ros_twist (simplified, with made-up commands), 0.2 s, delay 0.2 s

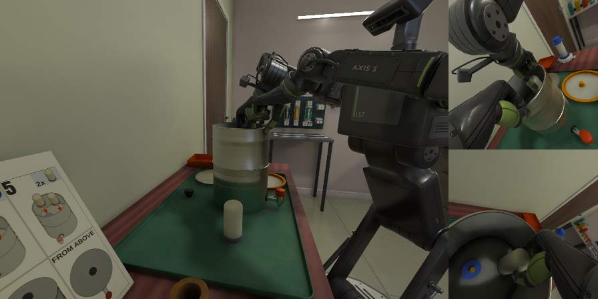R 486 -168 250, 0 0 -100, 32 -95 0, 30, tips 15 15 124, 14 76 125, 7 44 64, -10 43 56, -22 42 51. L 478 -41 281, 10 -24 -97, -37 89 -26, 0, tips 16 -41 123, 17 -53 125, 6 -45 62, -10 -43 56, -22 -42 51. Base. Camera 766 503 359, -28 -93 -23, -96 28 1

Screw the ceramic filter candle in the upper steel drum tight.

right_twist: {linear: {x: 0.001, y: -0.002, z: 0.004}, angular: {x: 0.00, y: 0.01, z: 1.50}}
right_gripper: {position: 0.040}
right_thumb: {thumb_x: 0.000, thumb_y: 0.011, thumb_z: 0.000}
right_index: {index_x: 0.000, index_y: 0.000, index_z: 0.000}
right_middle: {middle_x: 0.000, middle_y: -0.002, middle_z: 0.024}
right_ring: {ring_x: 0.000, ring_y: -0.006, ring_z: 0.022}
right_little: {little_x: 0.001, little_y: -0.010, little_z: 0.023}
left_twist: {linear: {x: 0.000, y: 0.000, z: 0.000}, angular: {x: 0.00, y: 0.00, z: 0.00}}
left_gripper: {position: 0.000}
left_thumb: {thumb_x: 0.000, thumb_y: 0.000, thumb_z: 0.000}
left_index: {index_x: 0.000, index_y: 0.000, index_z: 0.000}
left_middle: {middle_x: 0.000, middle_y: 0.000, middle_z: 0.000}
left_ring: {ring_x: 0.000, ring_y: 0.000, ring_z: 0.000}
left_little: {little_x: 0.000, little_y: 0.000, little_z: 0.000}
cmd_vel: {linear: {x: 0.000, y: 0.000}, angular: {z: 0.00}}
